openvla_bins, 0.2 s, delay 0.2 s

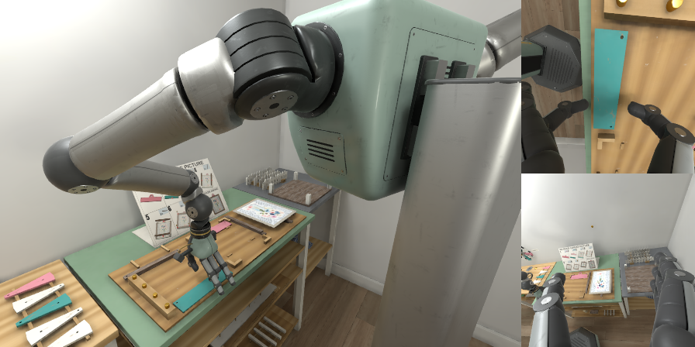R 463 -382 1002, -81 20 56, 54 -12 83, 126, tips 0 -75 145, 23 74 147, 0 74 147, -23 74 147. L -178 316 773, -2 95 32, -79 -21 57, 53, tips 0 37 133, 23 -103 129, 0 -34 135, -23 -103 129. Base. Camera 611, 2 -95 -32

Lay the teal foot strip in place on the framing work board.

128 128 128 128 128 128 255 128 128 128 128 128 128 128 128 128 128 128 128 128 142 133 128 128 126 109 128 128 128 128 128 128 128 128 128 128 128 128 128 128 128
